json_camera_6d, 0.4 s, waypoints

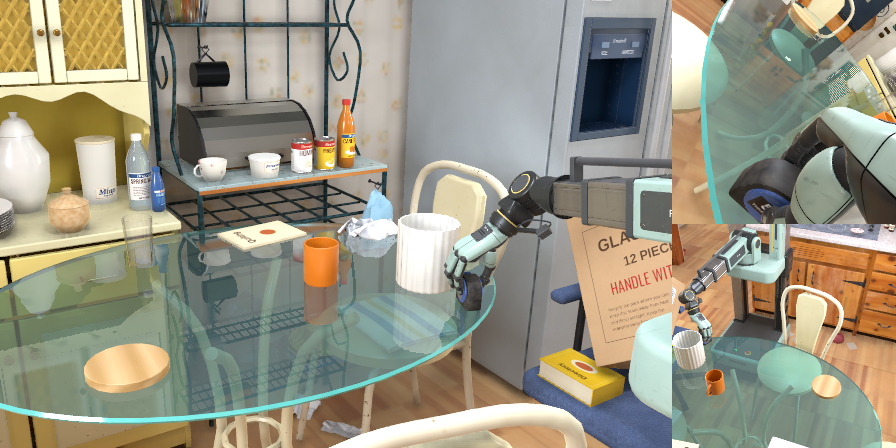R 281 131 1391, -6 88 46, -97 6 -24, 27, tips 16 25 124, 21 68 125, 4 67 125, -13 65 122. Camera 592, 1 -95 -31
{"arm": {"position": [0.281, 0.131, 1.391], "rotation": [0.241, 0.464, -0.853, -0.969, 0.064, -0.239], "gripper": 0.027, "thumb": [0.016, 0.025, 0.124], "index": [0.021, 0.068, 0.125], "middle": [0.004, 0.067, 0.125], "ring": [-0.013, 0.065, 0.122]}}

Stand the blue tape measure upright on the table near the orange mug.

{"arm": {"position": [0.233, 0.097, 1.368], "rotation": [0.190, 0.467, -0.864, -0.981, 0.049, -0.189], "gripper": 0.012, "thumb": [0.017, 0.046, 0.118], "index": [0.020, 0.056, 0.122], "middle": [0.004, 0.062, 0.123], "ring": [-0.012, 0.061, 0.120]}}
